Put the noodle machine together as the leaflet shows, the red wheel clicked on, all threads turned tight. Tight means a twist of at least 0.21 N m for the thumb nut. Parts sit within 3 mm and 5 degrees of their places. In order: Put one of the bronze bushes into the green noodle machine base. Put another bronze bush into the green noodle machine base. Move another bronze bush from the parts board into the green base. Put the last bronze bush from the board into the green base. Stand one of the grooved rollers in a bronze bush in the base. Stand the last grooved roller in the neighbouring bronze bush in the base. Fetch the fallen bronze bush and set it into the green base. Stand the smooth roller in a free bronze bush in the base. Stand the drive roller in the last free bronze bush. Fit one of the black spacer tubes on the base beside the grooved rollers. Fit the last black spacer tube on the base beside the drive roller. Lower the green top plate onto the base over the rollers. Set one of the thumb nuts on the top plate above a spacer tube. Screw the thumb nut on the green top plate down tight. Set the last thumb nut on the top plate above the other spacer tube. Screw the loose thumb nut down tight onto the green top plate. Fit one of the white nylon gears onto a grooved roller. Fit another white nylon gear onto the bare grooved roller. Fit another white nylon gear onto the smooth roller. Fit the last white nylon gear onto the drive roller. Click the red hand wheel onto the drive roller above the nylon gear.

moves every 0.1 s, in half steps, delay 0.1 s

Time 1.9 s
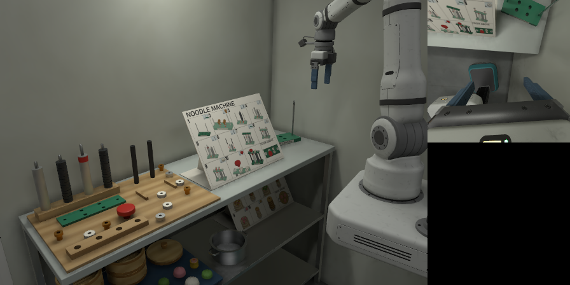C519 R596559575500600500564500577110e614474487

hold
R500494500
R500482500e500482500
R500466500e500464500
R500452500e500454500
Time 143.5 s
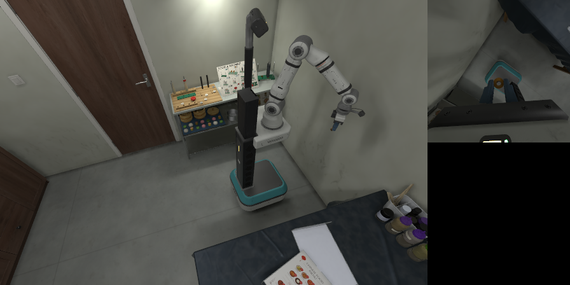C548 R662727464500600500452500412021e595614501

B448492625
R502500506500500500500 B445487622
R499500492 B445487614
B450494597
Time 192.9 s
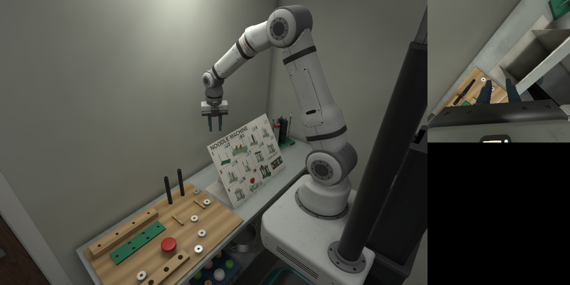C531 R490633490500600501600500499030e544522435

R399562428499516502500
R398562430500516500500
R402562431500516500500
R410558437499514502500
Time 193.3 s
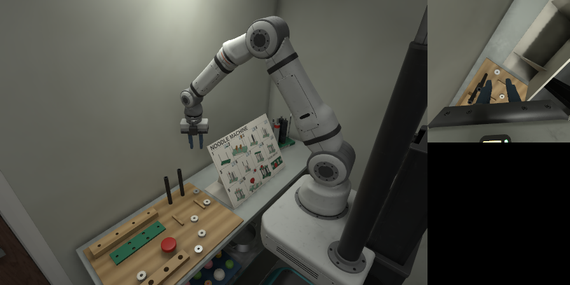C531 R469645475500600501599500487030e529530434

R426552449499512502500
R451544467499508502500
R473534481499504502500
R488518492
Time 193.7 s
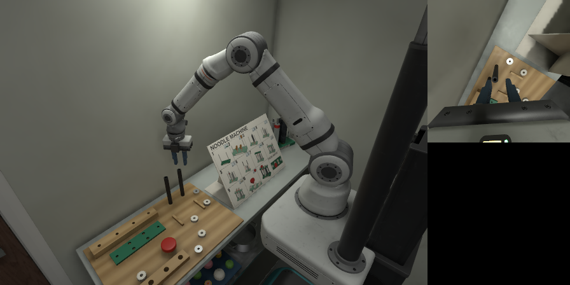C531 R456656465500600501598500480030e519536433

hold
hold
hold
R501502503
R500506504
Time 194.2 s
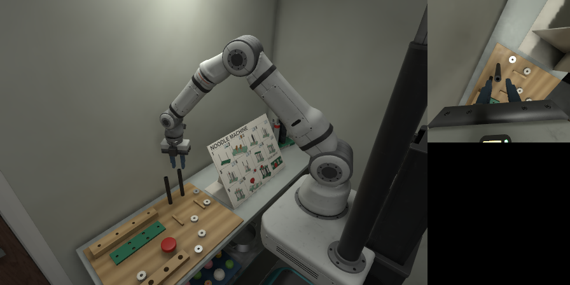C531 R455657465499600500598501479030e518537433

R499508506
R498508505
R498516504
R500526500
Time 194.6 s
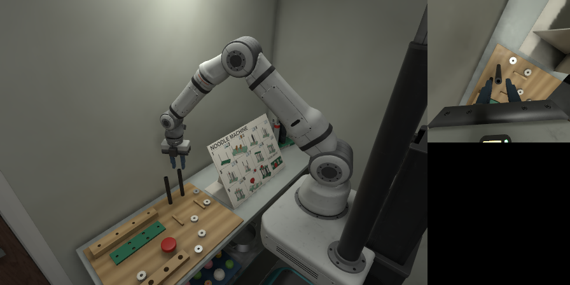C531 R454660466499600500598501479030e517539434

R500536500
R500538500
R500530500
R500518500
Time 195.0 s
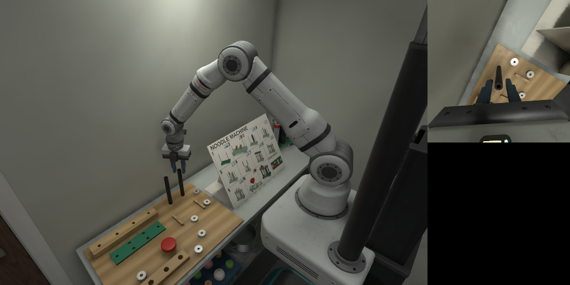C531 R454666466499600500598501479030e514542435

hold
hold
R500500500500500500470
hold
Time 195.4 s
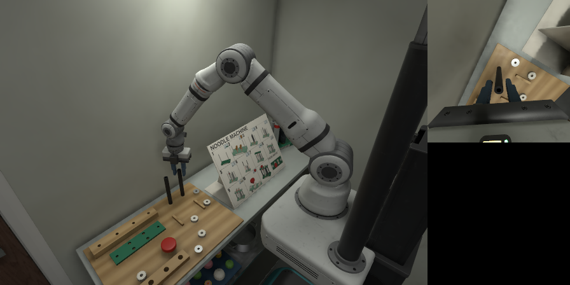C531 R454668466499600500598501479030e514543436

hold
hold
R501496498
R503482499
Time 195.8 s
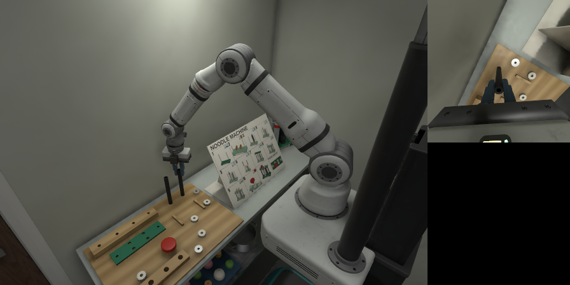C531 R454668466500600500598501479017e514543435

R502464501
R500456500
R500456500
R500456500
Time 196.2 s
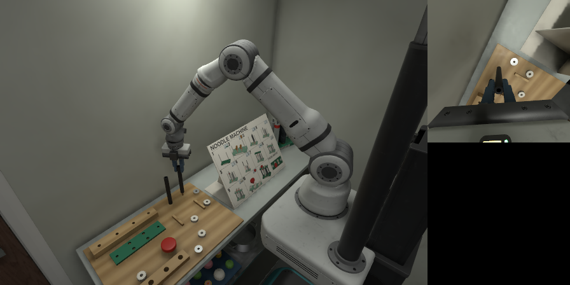C531 R454660466499600500598501479017e517539434

R500458500
R500474500
R500490500
hold
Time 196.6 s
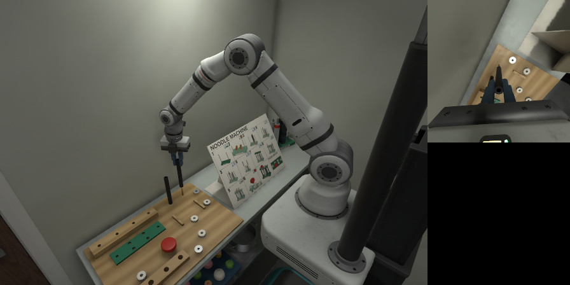C531 R455654466499600500598501479017e519536433

hold
R510482507
R523462517
R550446536
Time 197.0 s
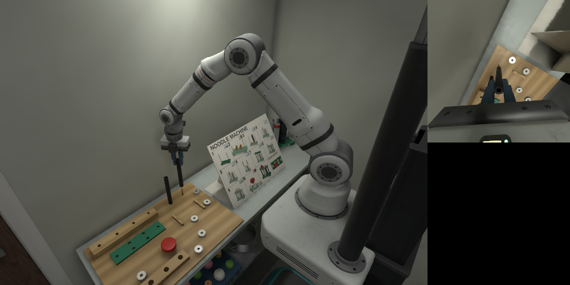C531 R456652467500600500598501479017e522534433

R571442552
R587436566
R594434569
R598432571
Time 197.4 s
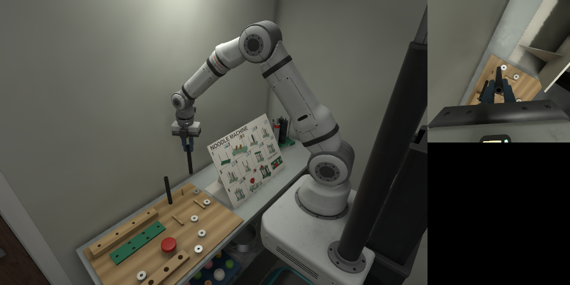C531 R471639478499600500598501479017e536525434

R597434572
R597434572
R597434572
R597432572
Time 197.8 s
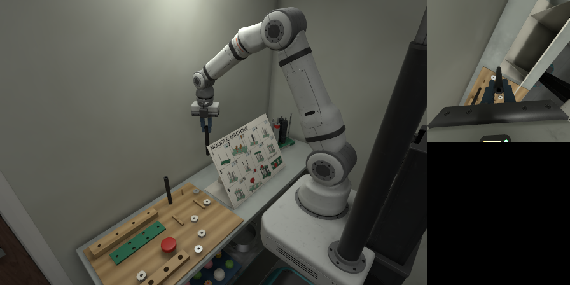C531 R494623496499600500598501479017e550519435

R597432572
R594434573
R594434573
R596434574501502498500
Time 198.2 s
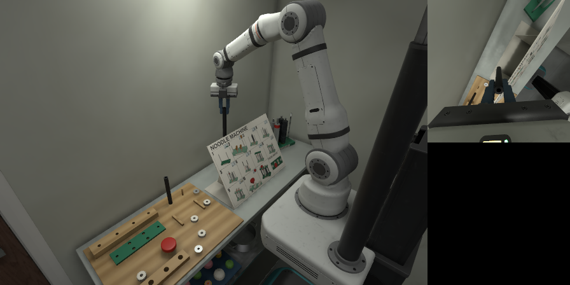C531 R511611509499600500598501479017e560517436

R599438573
R600448576
R602458579
R606472581
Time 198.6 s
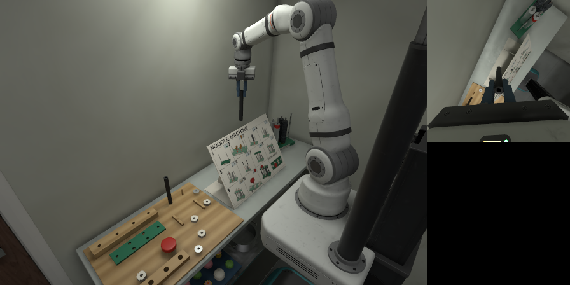C531 R532599525499600500598501479016e567518441

R608484582
R610492583
R609498584
R607510584
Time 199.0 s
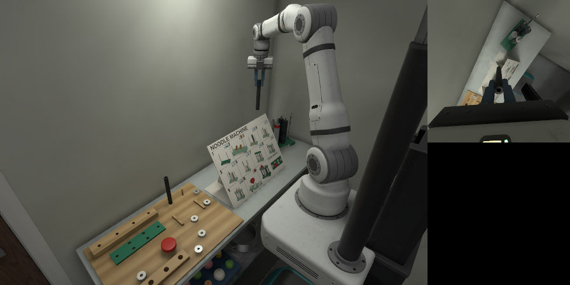C531 R555596542499600500598501479016e573523453

R606524581
R605538578
R603546578
R601550579
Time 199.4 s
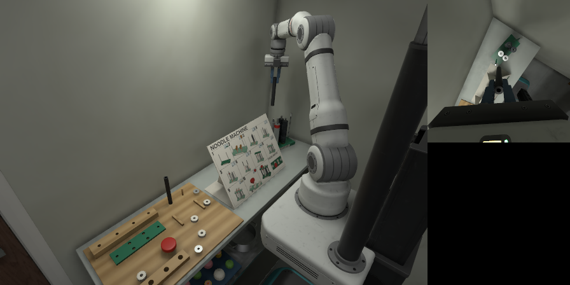C531 R578601559499600500598501479016e581534468

R599552578
R589550569
R575544558
R551540538
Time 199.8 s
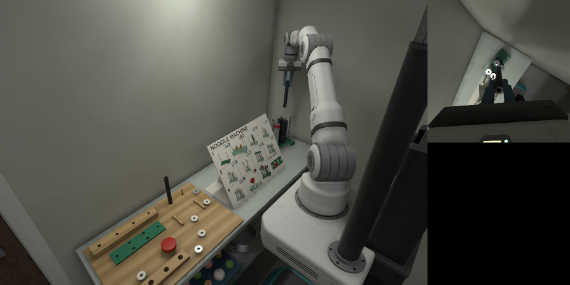C531 R600613576499600500598501479016e590550483

R528534521
R511520509
hold
hold
